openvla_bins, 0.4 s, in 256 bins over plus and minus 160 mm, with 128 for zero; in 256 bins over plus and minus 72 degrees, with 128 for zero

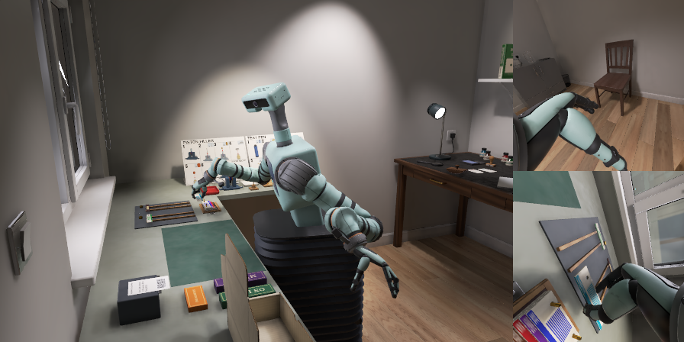R -290 130 1912, -12 78 62, -95 9 -29, 14, tips 13 21 104, 12 58 105, 5 38 53. L 296 303 967, -16 93 -33, -94 -4 34, 81, tips 13 10 103, 18 -89 104, 3 -90 105. Base. Camera 649, -2 -97 -24

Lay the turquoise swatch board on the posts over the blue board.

153 135 148 128 128 128 0 128 128 128 128 128 128 128 128 128 128 128 128 128 128 128 255 128 128 128 128 128 128 128 128 128 128 128 128
